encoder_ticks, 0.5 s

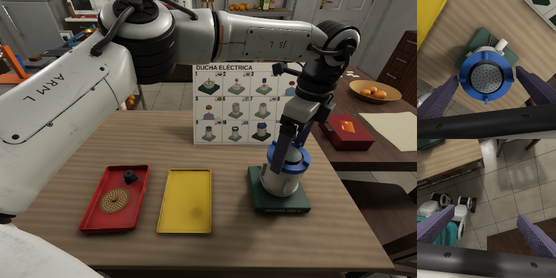R joints 8 137 24 105 -36 101 -152, 301 -322 403, 0 0 -100, 0 -100 0, 128. L joints 107 3 -108 60 -67 85 126, 546 13 161, 0 0 -100, 96 -29 0, 119. Torso joints 373. Base. Head 27 41. Camera 145 38 510, 67 34 -66, 45 -89 0
2133,3604,2317,3243,1644,3197,317,128,3262,2085,821,2726,1286,3010,3476,119,373,0,0,2048,2354,2514

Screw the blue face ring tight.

2133,3604,2317,3242,1644,3197,317,128,3262,2085,822,2726,1286,3010,3479,75,373,0,0,2048,2354,2514
